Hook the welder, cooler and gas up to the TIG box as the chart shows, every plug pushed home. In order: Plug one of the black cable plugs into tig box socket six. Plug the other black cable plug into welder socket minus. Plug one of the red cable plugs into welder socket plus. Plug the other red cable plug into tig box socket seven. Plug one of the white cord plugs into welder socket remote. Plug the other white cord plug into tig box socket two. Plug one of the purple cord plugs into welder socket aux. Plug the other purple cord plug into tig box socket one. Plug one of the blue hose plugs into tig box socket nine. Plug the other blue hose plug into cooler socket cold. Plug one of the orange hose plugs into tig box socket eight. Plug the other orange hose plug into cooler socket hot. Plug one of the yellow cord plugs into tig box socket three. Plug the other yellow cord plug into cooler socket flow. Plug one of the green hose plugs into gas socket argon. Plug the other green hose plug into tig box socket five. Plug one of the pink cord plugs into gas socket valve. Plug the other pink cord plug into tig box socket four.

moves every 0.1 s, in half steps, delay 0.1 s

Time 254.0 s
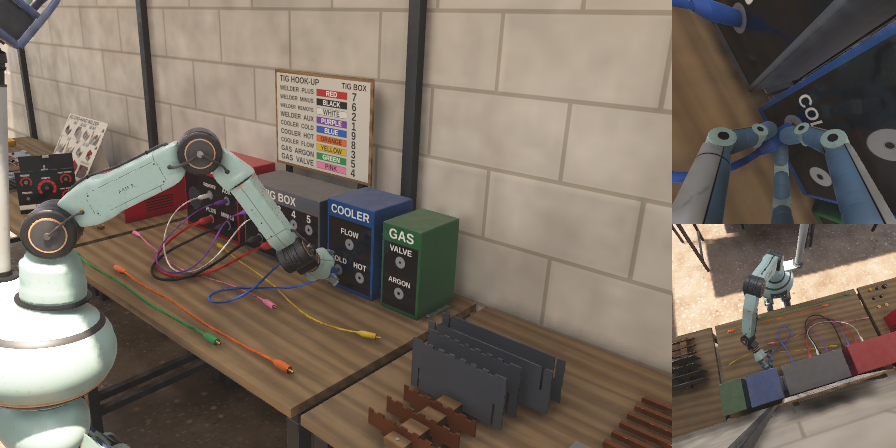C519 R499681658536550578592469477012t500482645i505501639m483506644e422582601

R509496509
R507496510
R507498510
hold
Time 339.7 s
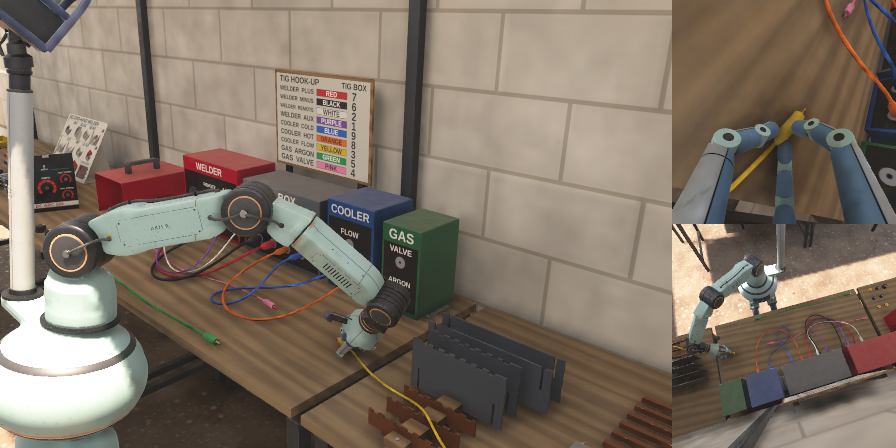C519 R511694575471574560562467571013t500487646i514508647m487509647e457600548

Rt500502498i493496496m506495496
Rm505495498
R501510503
R501508503
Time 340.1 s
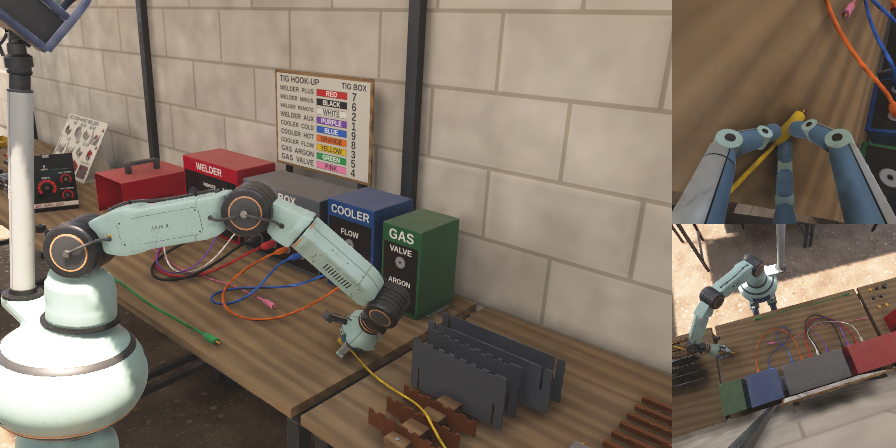C519 R511694575471574561562466571012t500488645i514507646m488508646e458600548

R502498501498500499500
R502486501
R503468495m506496497
R505454486t500504498i498499499
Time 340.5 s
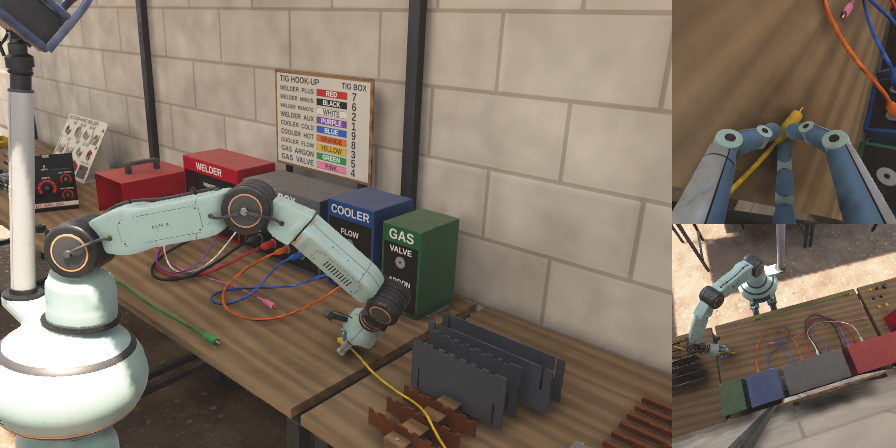C519 R511692575471574560562467571009t500487645i509505645m488508646e457599549

R507446483t500505498m506495497
R506448487
R505468493
Rt500505497i499499499m506494496
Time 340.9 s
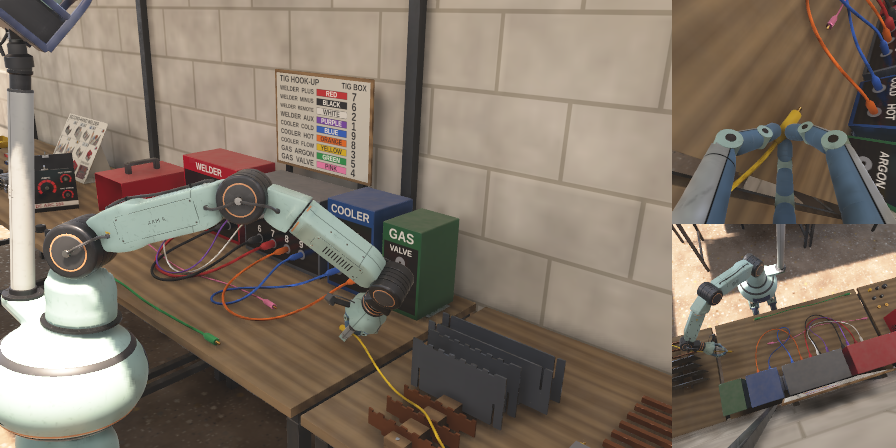C519 R512681572471575560562467571008t500487645i509505645m489508646e455593547

Rt500507497i497498499m508492495
hold
hold
R483496508503498502500
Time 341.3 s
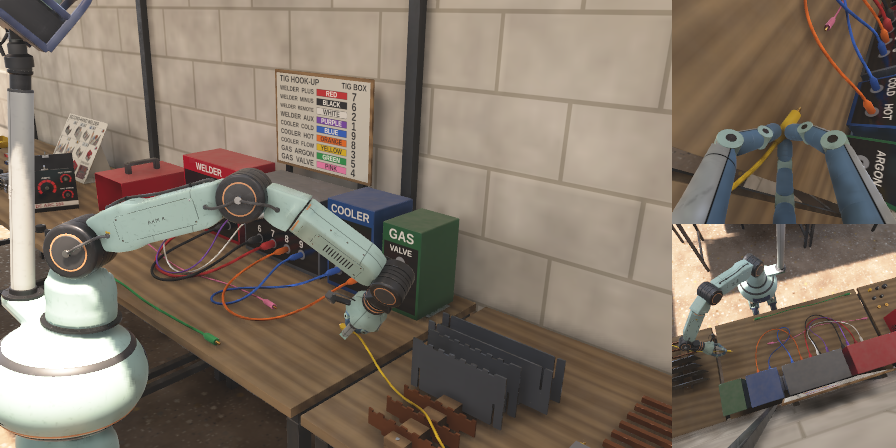C519 R513681572471575560562467571007t500488645i509505645m489508646e455593547

R463492518506494502500
R444486529509492504500t499508496m508491494
R431482538510490507500
R424482540512490508500i497497498m508490494
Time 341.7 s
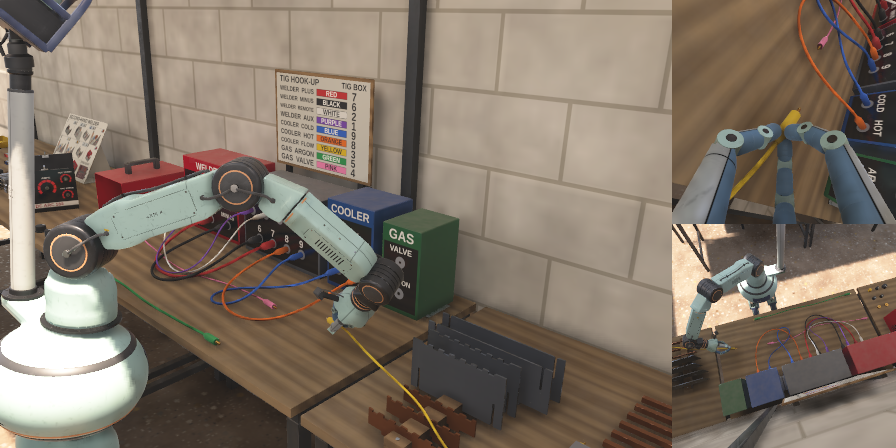C519 R503679577467571563560464572007t500488645i509504645m489507646e453587549

R423482542512490508500t499509495i496497497m509489493
R423482542510490507500t499511494i495496497m511488492
R423484542510492507500t499511494i495496497
R423484542510492507500t499511494i496497498m512488491
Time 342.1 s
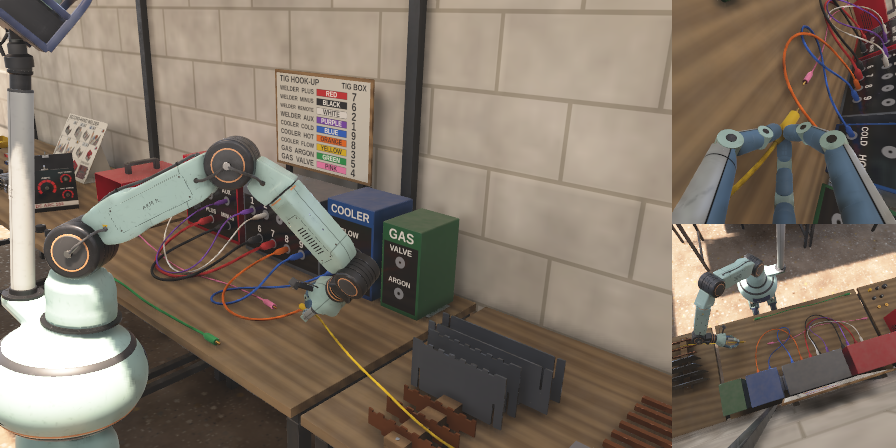C519 R486675586459564565556461573006t500488645i508503644m489507646e449577554

R423484542508492506500t499511494
R425484543508492506500
R425486543508492506500t499511494i497499499m512487491
R424486545507492507500t499510495i500500501m510488493
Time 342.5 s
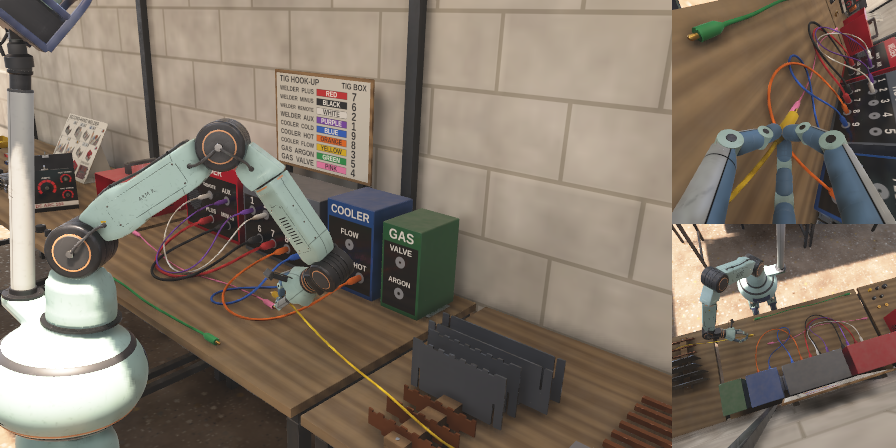C519 R469672596453558567554459574006t500488645i507503644m489507646e443569559

R425486543505492506500t499509495i502501501m509489493
R425486543505494503500t499510495i501500501m510488492
R424486545505494503500t499509495i501501501m509489493
R425488546505494506500t499510495m510488492
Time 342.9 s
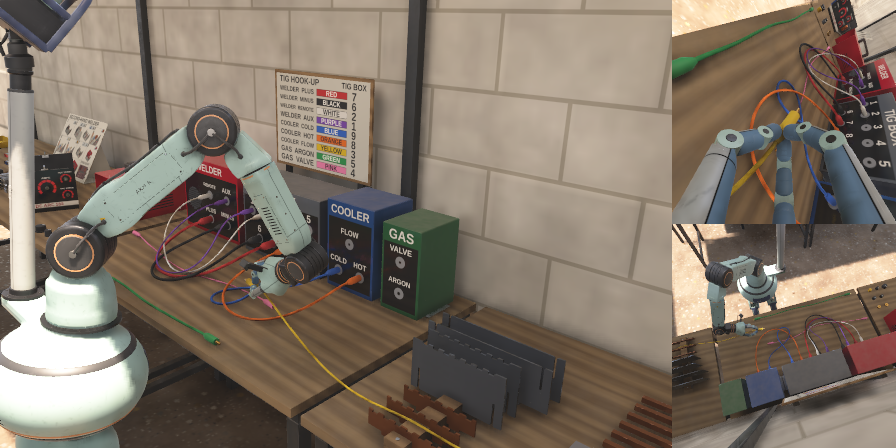C519 R452669606448553567551457574006t500488645i508503645m489507646e438563565

R427488547505496506500t499511494i498499499m512487491
R427488547505496503500t499508496i500501500m508490494
R425488546503496502500t499508496
R427490547503496502500t499509495m509489493
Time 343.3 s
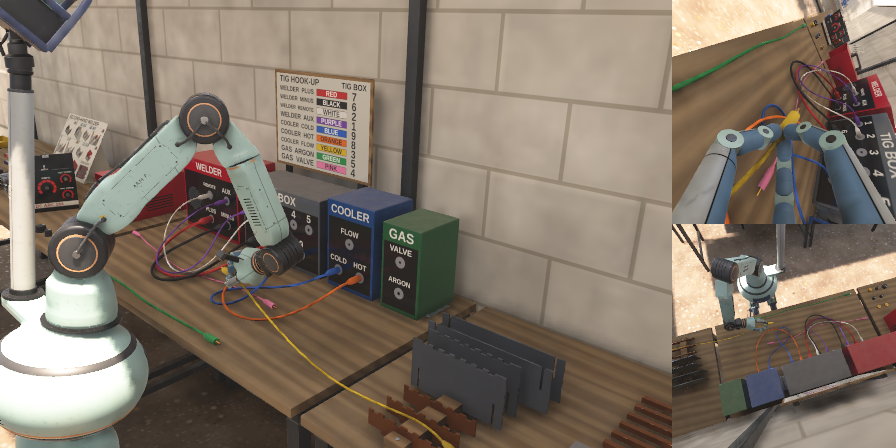C519 R435666616444549566550456575007t500488645i509504645m489507646e432558572

R426488549504496505500t499508496m509490494
R428490548504498505500t499509495m509489493
R429488551505498503500t499507496i494497496m509492494
R424490555t500502500i495497497m506499498
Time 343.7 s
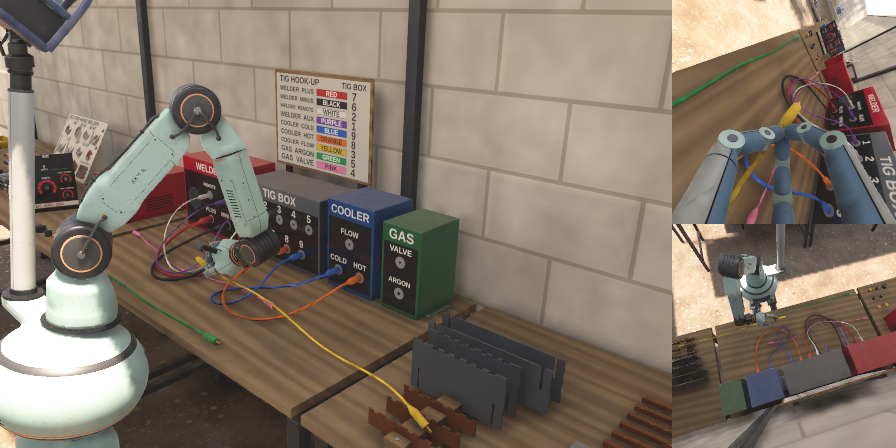C519 R419663627441546567550456575001t500492643i508504645m492502643e425554578

R431490552503500502500t500502500i494497496m505499498
R432488553504500505500t500498504i502502503m498503504
R432488553504502505500t500497502i500500501m500501501
R434488554505502503500t500498502i502501502m499502502
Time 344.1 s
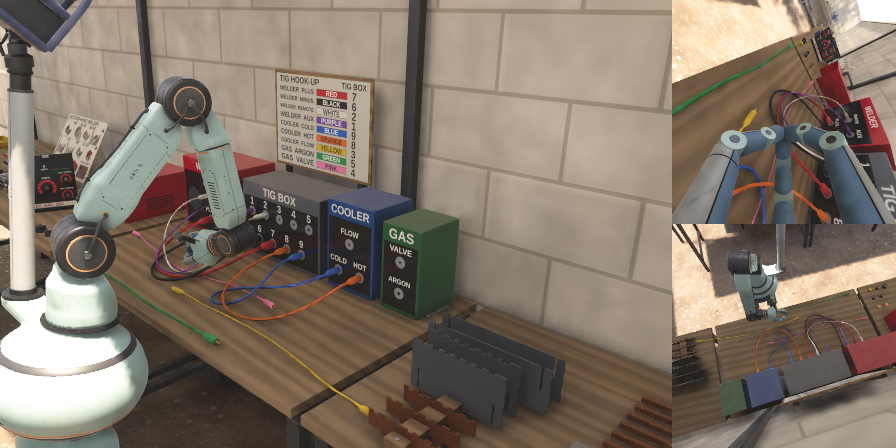C519 R403661640440543567550455574002t500491645i508505645m492504645e418551586

R436488555503502502500
R445490549503504502500m499501501
R469494527
hold
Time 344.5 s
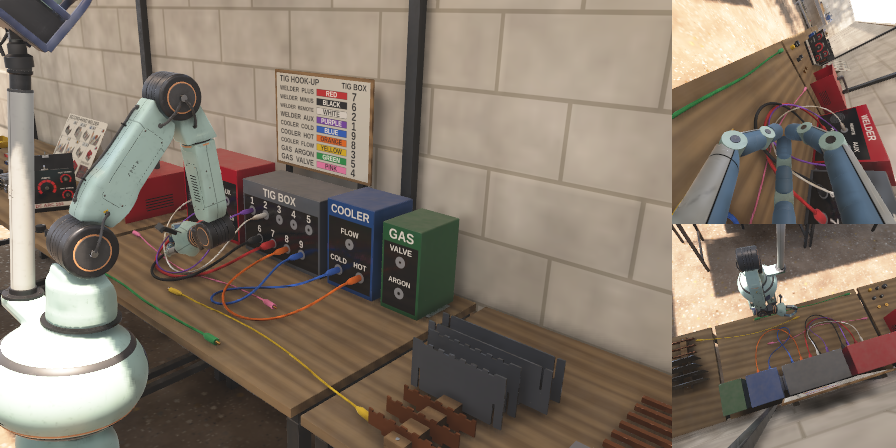C519 R389659651440540570553454572004t500490646i509505646m491505646e410549592

hold
R500500500
hold
hold
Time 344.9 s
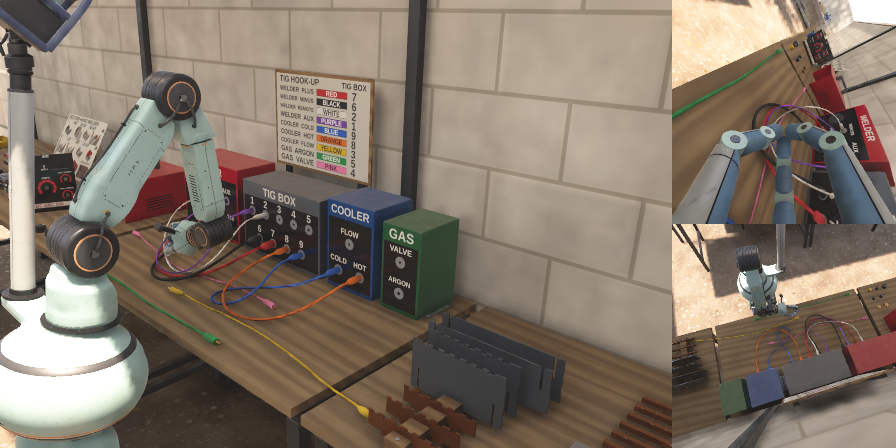C519 R389658651441540570553454571004t500490646i509505646m491505646e410549593

hold
hold
hold
hold
hold
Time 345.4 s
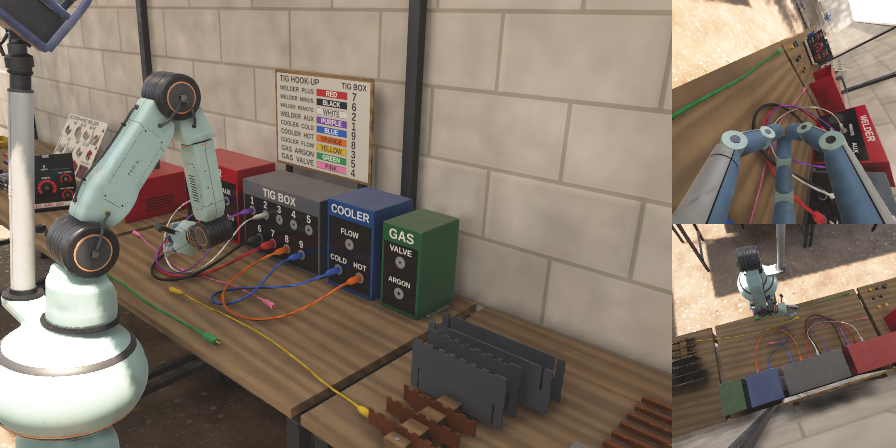C519 R389658651441540570553454571004t500490646i509505646m491505646e410549593

hold
R508514491493498495500t500494500i506503500m494503500
R518532484486496488500t500488500i511506500m489506500
R529550476479494481500
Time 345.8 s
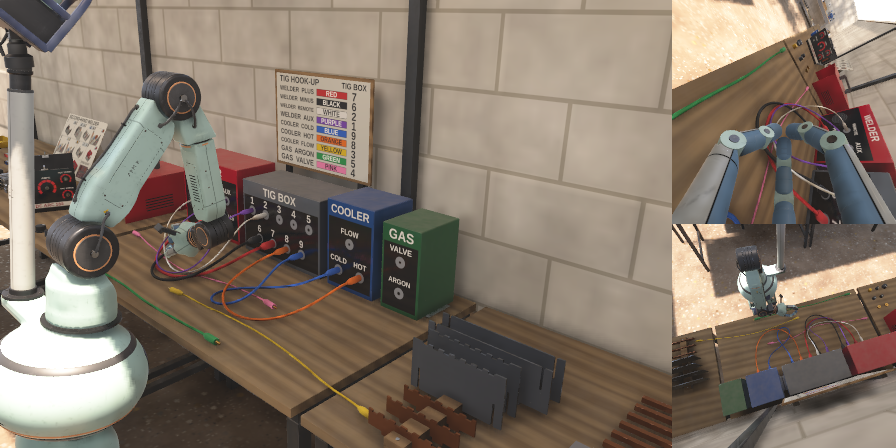C519 R391661650441544568551455573009t500487646i511506646m489506646e410549593

R535562470473494476500
R537566467472492474500
R537564467474492475500
R530550474479494478500
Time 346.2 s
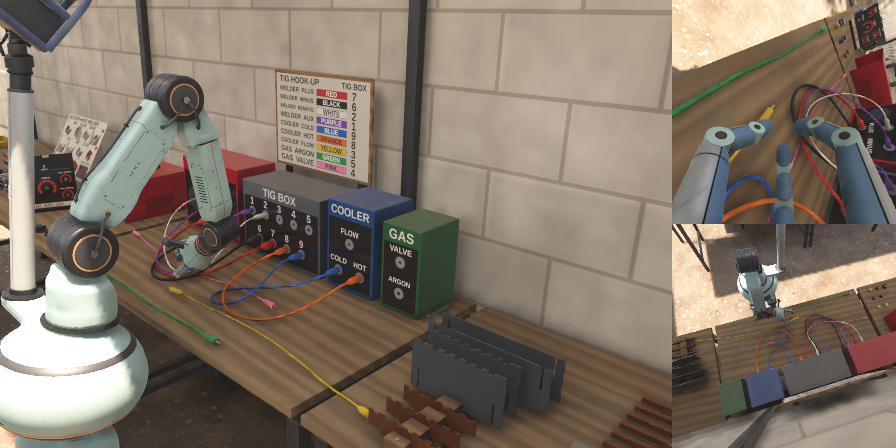C519 R399675643447565555540462584028t500478646i519511646m481511646e412550593

R518532484486498485500
R508516491493498493500
hold
R500500500498500499500
